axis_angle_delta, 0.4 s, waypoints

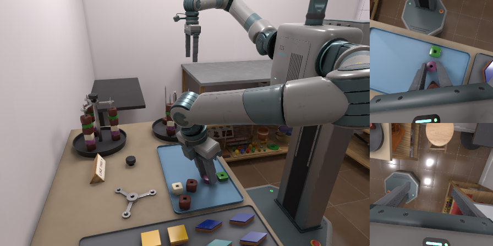R 408 -443 237, 0 0 -100, 0 -100 0, 128. L 556 283 21, -30 -13 -95, -40 92 0, 30. Base. Camera 775 837 496, -23 -87 -44, -97 25 1

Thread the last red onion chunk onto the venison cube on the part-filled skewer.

right position: 0.0 0.0 0.0; rotation: 0.96 0.27 0.00 0.1
left position: 0.1 -1.1 3.3; gripper: 2.7
base: 0.0 0.0 0.0
